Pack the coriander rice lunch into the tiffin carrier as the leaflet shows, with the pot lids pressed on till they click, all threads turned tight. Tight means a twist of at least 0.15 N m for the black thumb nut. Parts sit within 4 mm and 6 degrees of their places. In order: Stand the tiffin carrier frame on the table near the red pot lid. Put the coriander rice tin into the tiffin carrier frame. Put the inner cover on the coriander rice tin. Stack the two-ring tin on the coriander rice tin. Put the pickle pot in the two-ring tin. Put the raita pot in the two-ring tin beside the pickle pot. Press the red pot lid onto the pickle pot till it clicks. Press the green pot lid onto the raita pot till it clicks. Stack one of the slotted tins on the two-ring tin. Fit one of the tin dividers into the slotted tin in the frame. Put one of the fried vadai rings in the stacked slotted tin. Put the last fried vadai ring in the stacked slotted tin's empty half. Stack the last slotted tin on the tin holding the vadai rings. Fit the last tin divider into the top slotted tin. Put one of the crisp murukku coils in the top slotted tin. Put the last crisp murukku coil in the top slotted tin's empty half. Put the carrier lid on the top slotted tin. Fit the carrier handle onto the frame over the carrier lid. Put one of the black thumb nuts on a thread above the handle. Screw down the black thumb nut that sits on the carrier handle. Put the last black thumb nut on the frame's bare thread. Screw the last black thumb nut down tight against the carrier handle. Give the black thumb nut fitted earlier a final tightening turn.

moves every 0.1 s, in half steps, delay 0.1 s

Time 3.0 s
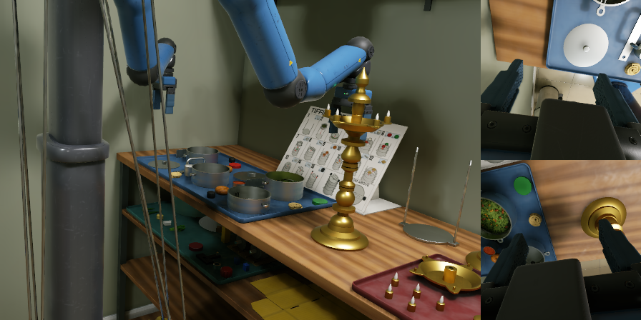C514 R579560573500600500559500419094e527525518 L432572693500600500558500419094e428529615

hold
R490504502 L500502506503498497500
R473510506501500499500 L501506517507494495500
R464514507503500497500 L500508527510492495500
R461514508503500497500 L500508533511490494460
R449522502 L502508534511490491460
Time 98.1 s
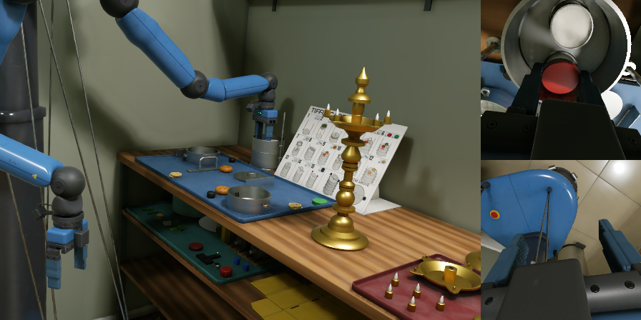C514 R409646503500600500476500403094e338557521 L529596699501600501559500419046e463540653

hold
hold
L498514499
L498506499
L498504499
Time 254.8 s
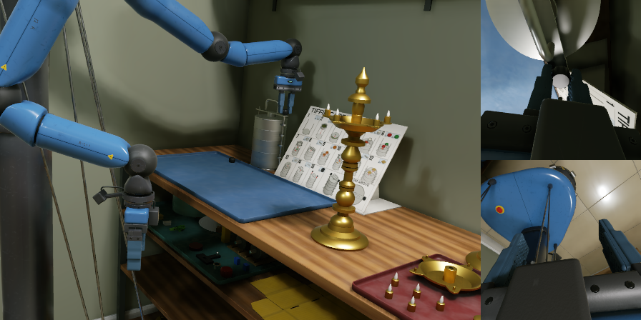C514 R450630500500600500511500401094e377541492 L546563687500600500600500497024e478508646

L500500500500606500500
L500500500500608500500
L500500500500608500500
L500500500500608500500
L500500500502608499500
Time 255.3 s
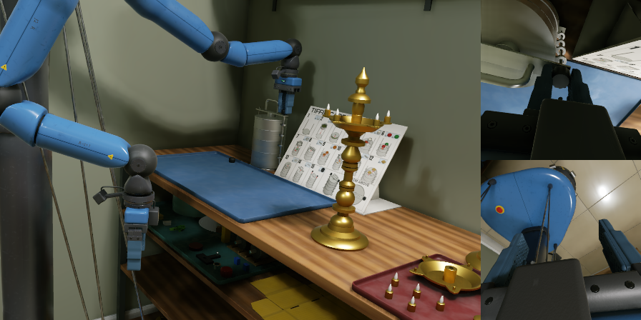C514 R450630500500600500511500401094e377541492 L546563688500600500550500413024e478508646

L500500500502606499500
L500500500500606500500
L500500500500608500500
L500500500500608500500
L500500500500608500500
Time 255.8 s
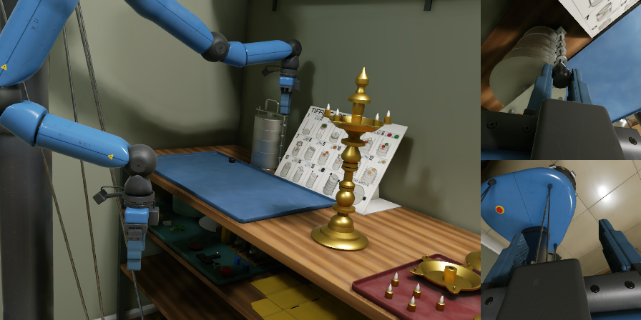C514 R450630500500600500511500401094e377541492 L546563688500600500461500408024e478508646

L500500500500608500500
L500500500500606500500
L500500500502606499500
L500500500502608499500
L500500500500608500500
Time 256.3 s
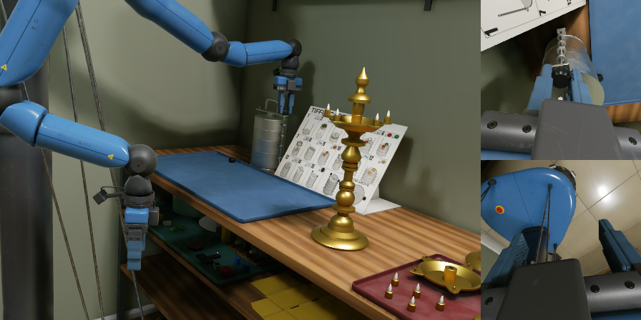C514 R450630500500600500511500401094e377541492 L546563688500600500400500495024e478508646

L500500500500604500500
L500500500500592500500
L500500500500574500510
L500500500500542500505
hold
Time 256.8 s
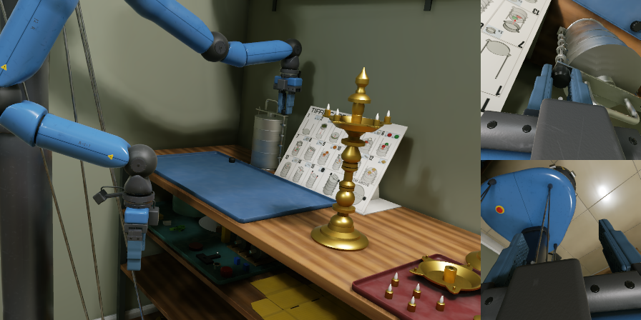C514 R450630500500600500511500401094e377541492 L546563688500600500429500570024e478508646

hold
hold
hold
hold
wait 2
L499498498500470500500
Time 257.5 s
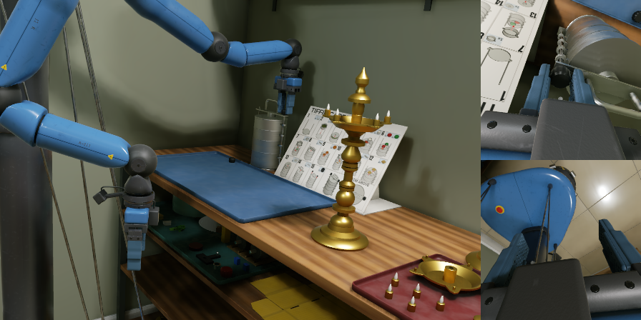C514 R450630500500600500511500401094e377541492 L546563688500600500430500572029e478508646

L499500498500438500500
L500500500500416500500
L500498500500402500500
L500498500500394500500
L500500500500392500500
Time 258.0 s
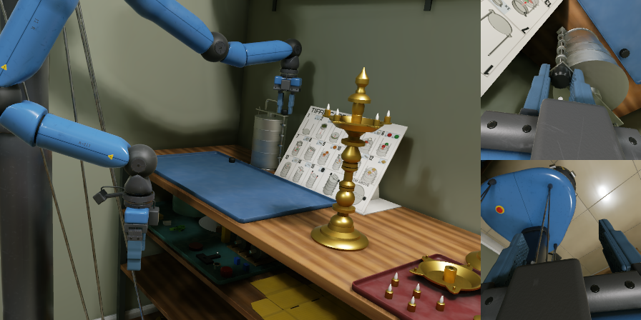C514 R450630500500600500511500401094e377541492 L546563688500600500400500510029e478508646

L500500500500392500500
L500500500500394500500
L500500500500394500500
L500498500500392500500
L500498500500392500500
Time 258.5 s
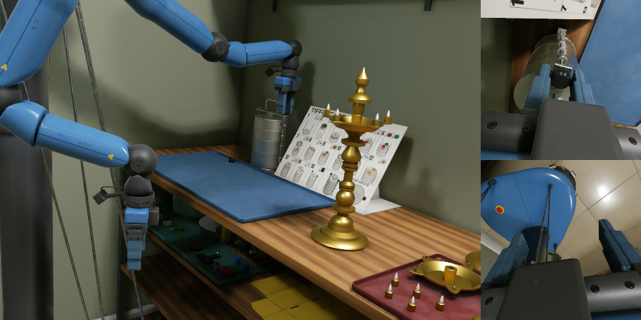C514 R450630500500600500511500401094e377541492 L546563688500600500440500420029e478508646

L500500500500394500500
L499500498500394500500
L497498499500392500500
L498500501500392500500
L500500500500392500500
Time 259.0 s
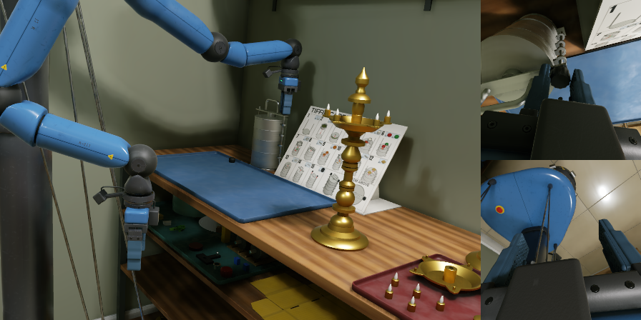C514 R450630500500600500511500401094e377541492 L546563688500600500537501407029e478508646

L500498500500392500500
L500498500499394498500
L500500500499394498500
L500500500500392500500
L500500500500392500500
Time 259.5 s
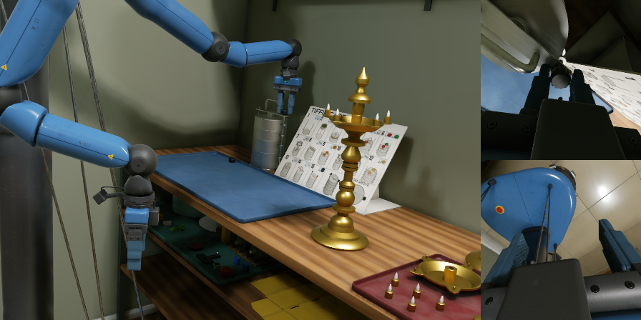C514 R450630500500600500511500401094e377541492 L546563688500600500598500482029e478508646

L499500498500392500500
L499500498500392500500
L500498500500394500500
L500498500500394500500
L500500500500392500500
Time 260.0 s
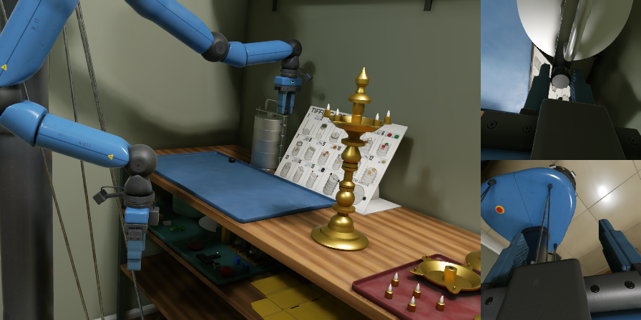C514 R450630500500600500511500401094e377541492 L546563688500600500566500575029e478508646

L500500500500392500500
L500500500500396500500
L500500500500410500500
L500500500500428500500
L500498500500458500500
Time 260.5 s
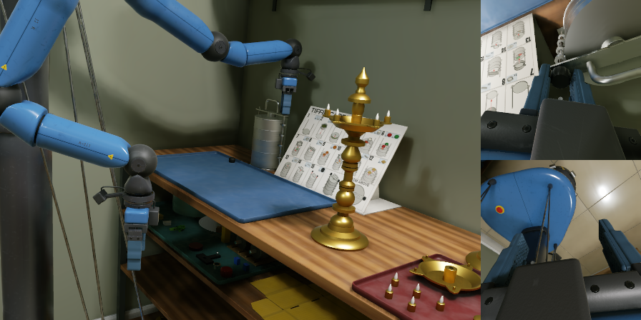C514 R450630500500600500511500401094e377541492 L546563688500600500479500598029e478508646

hold
hold
L500500500500500500495
hold
hold
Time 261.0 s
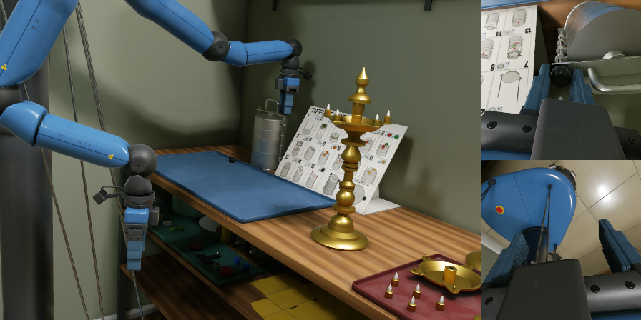C514 R450630500500600500511500401094e377541492 L546563688500600500467500595025e478507646

L499500498502500499495
hold
hold
L500500500500506500500
L500500500500530500500
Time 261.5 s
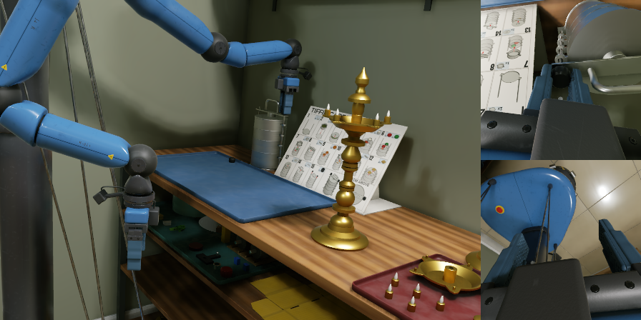C514 R450630500500600500511500401094e377541492 L546563688500600500469500595024e478508646

L500500500500558500500
L500500500500582500500
L498500501500600500500
L498500501500606500500
L500500500500608500500
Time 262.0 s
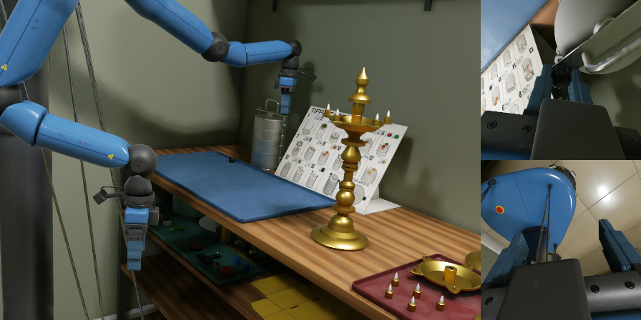C514 R450630500500600500511500401094e377541492 L546563688500600500537500593024e478508646

L500500500500606500500
L500500500500608500500
L498500501500608500500
L498500501500608500500
L500500500500606500500
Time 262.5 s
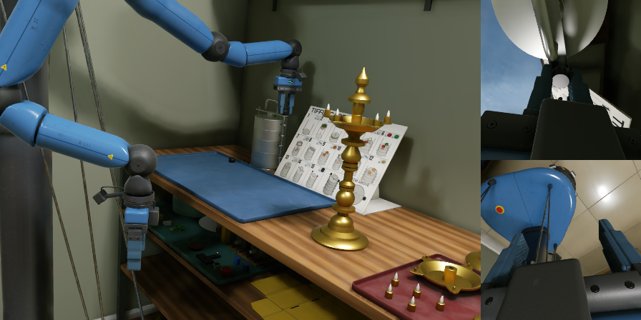C514 R450630500500600500511500401094e377541492 L546563687500600500600500507024e478508646

L500500500500606500500
L500500500502608499500
L500500500502608499500
L500500500500608500500
L500500500500608500500
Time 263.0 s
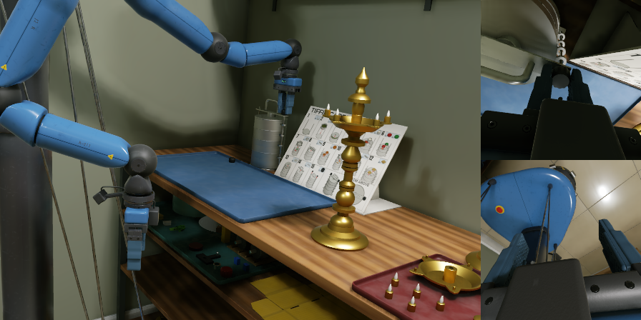C514 R450630500500600500511500401094e377541492 L546563687500600500559500419024e478508646

L500500500500608500500
L500500500500606500500
L500500500500606500500
L500500500500608500500
L500500500500608500500
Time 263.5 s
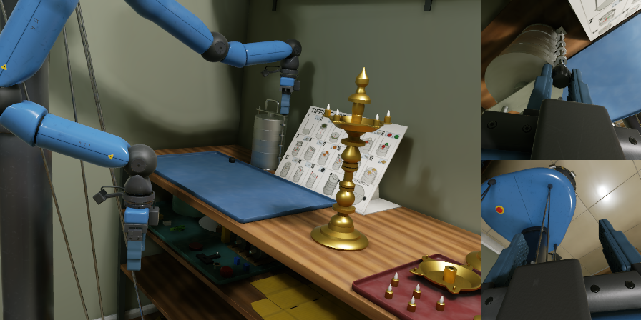C514 R450630500500600500511500401094e377541492 L546563688500600500471500404024e478508646

L500500500502608499500
L500500500502608499500
L500500500500608500500
L500500500500608500500
L500500500500606500500
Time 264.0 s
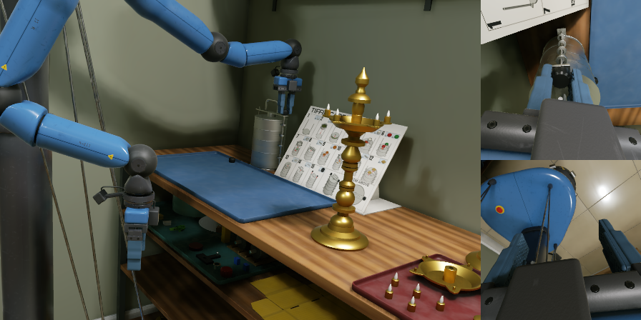C514 R450630500500600500511500401094e377541492 L546564688500600500401500485024e478508646

L500500500500606500500
L499500498500604500500
L499500498500592500500
L499500498500574500510
L499500498500542500505
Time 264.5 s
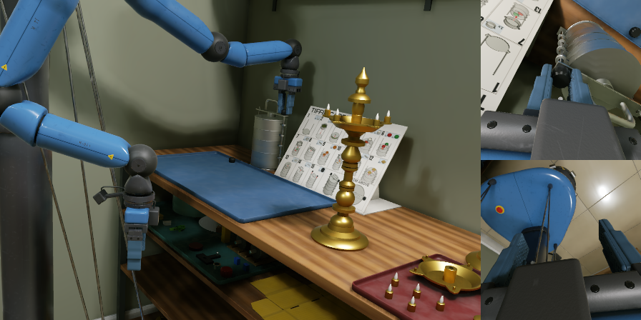C514 R450630500500600500511500401094e377541492 L546564688500600500422500563024e478508646

L499500498500514500500
hold
hold
hold
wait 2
L501498502500470500500
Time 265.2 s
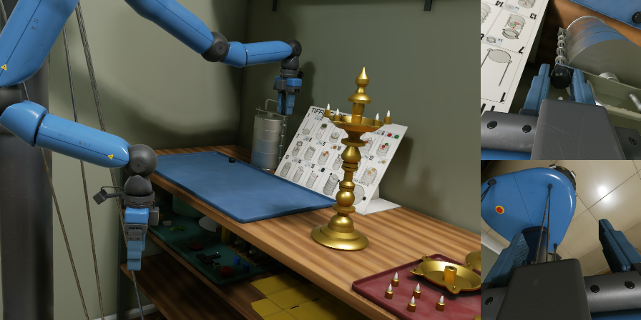C514 R450630500500600500511500401094e377541492 L546564687500600500430500572029e478508646

L500498500500438500500
L500500500500416500500
L500500500500400500500
L500498500500394500500
L498500501500394500500
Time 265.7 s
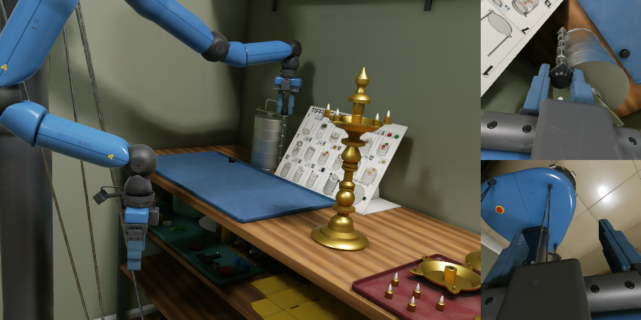C514 R450630500500600500511500401094e377541492 L546563688500600500400500509029e478508646

L500500500500394500500
L500500500500392500500
L499498498500392500500
L499500498500394500500
L500500500500392500500
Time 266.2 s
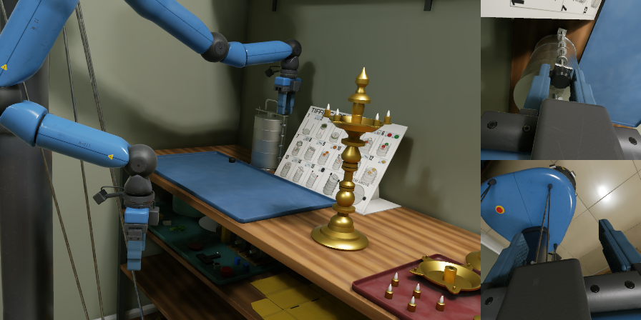C514 R450630500500600500511500401094e377541492 L546564688500600500440500420029e478509646

L500498500498392501500
L500498500498392501500
L500500500500392500500
L500500500500394500500
L499500498500394500500
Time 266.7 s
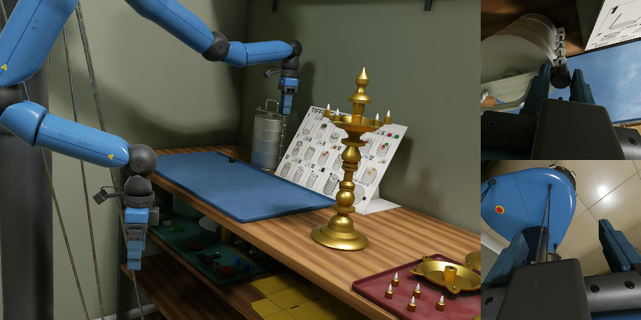C514 R450630500500600500511500401094e377541492 L546564688500600500537500407029e478508646

L500500500500392500500
L500500500500392500500
L500498500500392500500
L497500499500394500500
L500500500500394500500
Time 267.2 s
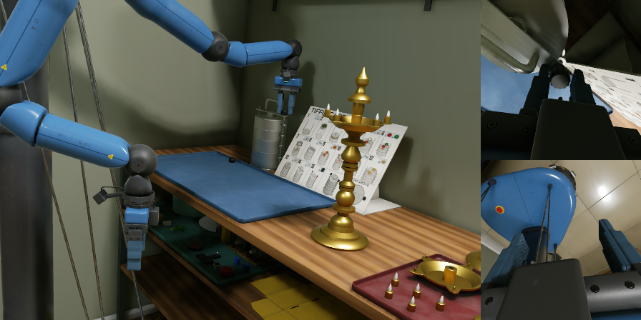C514 R450630500500600500511500401094e377541492 L546564688500600500599500483029e478508646

L500500500500392500500
L500498500500392500500
L499500498500394500500
L500498500499394498500
L500500500499392498500
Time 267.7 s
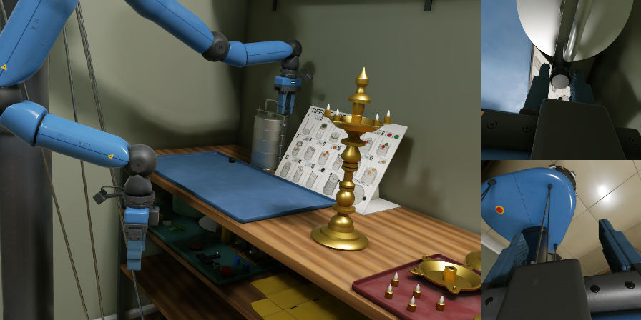C514 R450630500500600500511500401094e377541492 L546564687500600500566500575029e478508646

L500500500500392500500
L500500500500396500500
L500498500500410500500
L500498500500428500500
L500498500500458500500
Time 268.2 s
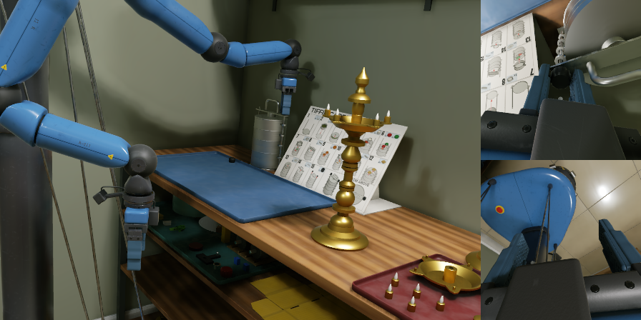C514 R450630500500600500511500401094e377541492 L546564688500600500479500598029e478508646

L500500500500486500500
hold
L500498500500500500495
hold
hold
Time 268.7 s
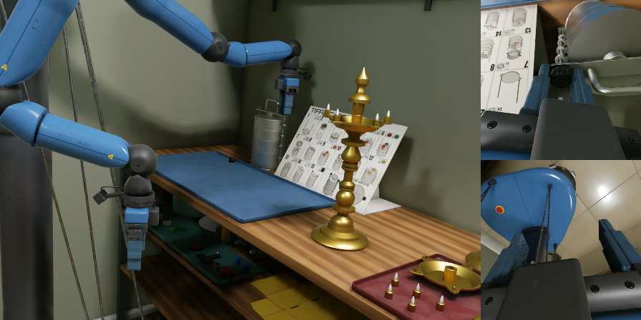C514 R450630500500600500511500401094e377541492 L546564688500600500467500594028e478508646

hold
L500500500500500500495
hold
L500500500500506500495
L500500500500530500500
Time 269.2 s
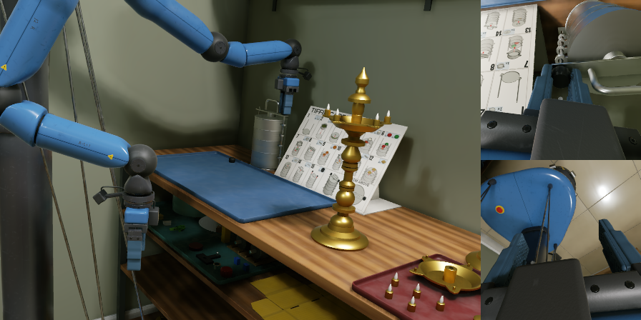C514 R450630500500600500511500401094e377541492 L546564688500600500469500595024e478508646

L500500500500558500500
L500500500500584500500
L500500500500600500500
L500500500500606500500
L500500500500608500500
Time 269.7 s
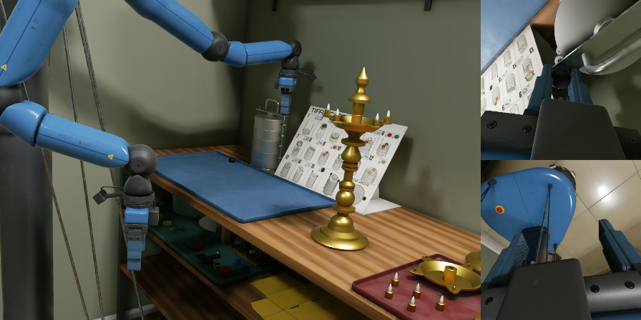C514 R450630500500600500511500401094e377541492 L546564688500600499546501589023e478508646

L500500500500606500500
L500500500500606500500
L500500500500608500500
L500500500500608500500
L500500500500606500500
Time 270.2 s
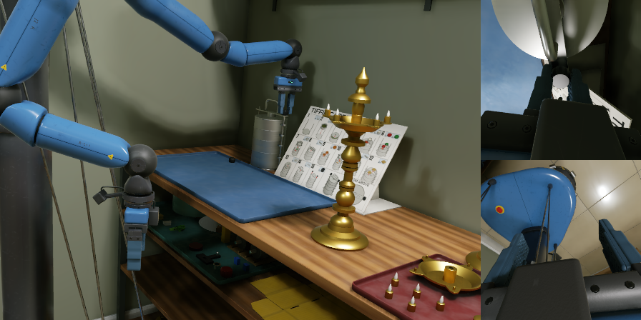C514 R450630500500600500511500401094e377541492 L546564687499600500600501508023e478507646

L500500500499608498500
L500500500499608498500
L500500500500608500500
L500500500500608500500
L500500500499606498500
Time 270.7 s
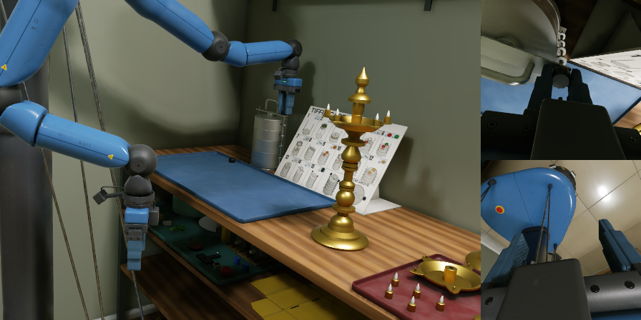C514 R450630500500600500511500401094e377541492 L546564688499600500558500419023e478507646

L500500500499606498500
L500500500500608500500
L500500500500608500500
L500500500500608500500
L500500500500608500500
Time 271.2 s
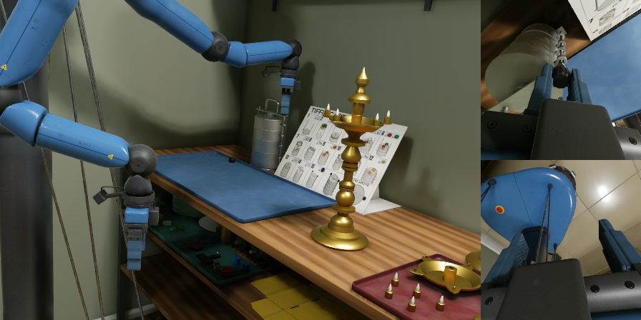C514 R450630500500600500511500401094e377541492 L546564688499600500461500408023e478508646

L500500500500606500500
L500500500500606500500
L500500500500608500500
L500500500500608500500
L500500500500608500500
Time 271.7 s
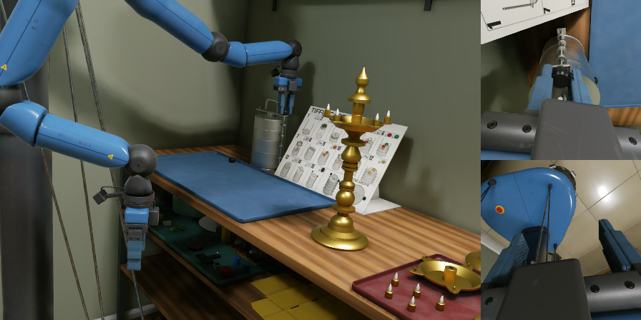C514 R450630500500600500511500401094e377541492 L546564688500600500401500485023e478508646

L500500500500608500500
L500500500500604500500
L500500500500592500500
L500500500500572500510
L500500500500540500505
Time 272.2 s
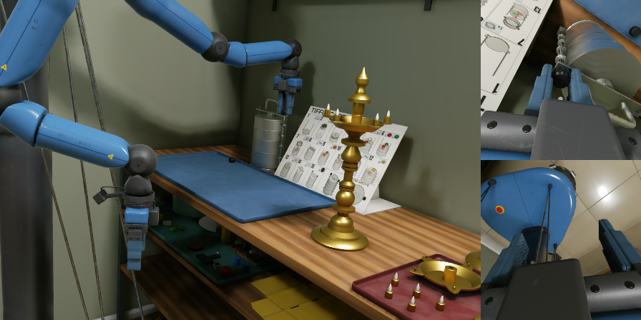C514 R450630500500600500511500401094e377541492 L546564688500600500426500567023e478508646

L500500500500514500500
hold
hold
L499500498
hold
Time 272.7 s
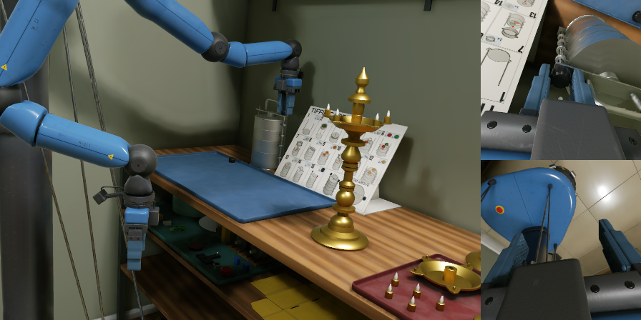C514 R450630500500600500511500401094e377541492 L546564688500600500430500572028e478508646

hold
hold
L500498500500470500500
L500498500500438500500
L500500500499416498500
L500500500499402498500
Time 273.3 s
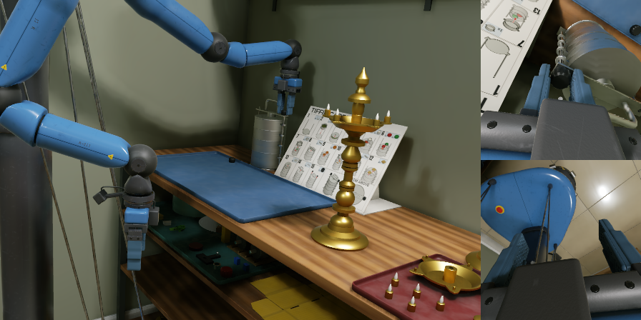C514 R450630500500600500511500401094e377541492 L546564687500600500412500547028e478509646

L500500500500394500500
L500498500500392500500
L500498500500392500500
L500498500500394500500
L500500500500394500500
